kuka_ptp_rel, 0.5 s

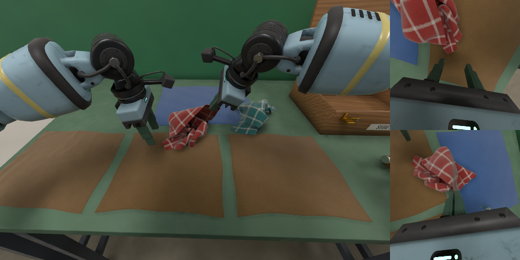R joints 141 28 -100 91 -85 60 -21, 624 -56 967, 37 35 -86, 93 -15 34, 2. L joints 123 33 -77 95 -86 93 -26, 547 118 928, 5 -17 -98, -100 -1 -4, 50. Torso joints 322. Base. Head 0 42. Camera 225 0 1229, 74 0 -67, 0 -100 0

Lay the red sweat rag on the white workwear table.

R: PTP_REL {A1 0.03, A2 0.00, A3 0.00, A4 0.05, A5 -0.02, A6 0.01, A7 0.06}
R: GRIP(3.4)
L: PTP_REL {A1 -2.75, A2 -3.40, A3 -0.41, A4 -4.02, A5 -1.10, A6 -2.75, A7 -12.38}
